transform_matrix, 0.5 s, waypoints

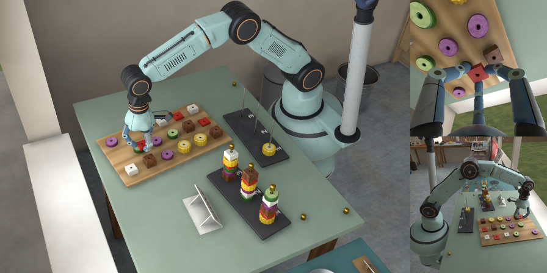R 573 11 76, 0 0 -100, 80 60 0, 33, tips 0 -26 146, 18 11 144, -22 13 146. Base. Camera 834 995 1054, -32 -65 -69, -90 43 2
matrix: -0.600 0.800 0.003 0.573 0.800 0.600 -0.002 0.011 -0.004 0.001 -1.000 0.076; gripper: 0.033; thumb: 0.000 -0.026 0.146; index: 0.018 0.011 0.144; middle: -0.022 0.013 0.146
base: 0.000 0.000 0.000

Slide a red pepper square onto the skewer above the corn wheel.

matrix: -0.575 0.818 -0.008 0.462 0.818 0.575 -0.002 0.054 0.003 -0.008 -1.000 0.109; gripper: 0.018; thumb: 0.000 -0.015 0.142; index: 0.014 0.007 0.142; middle: -0.012 0.002 0.140
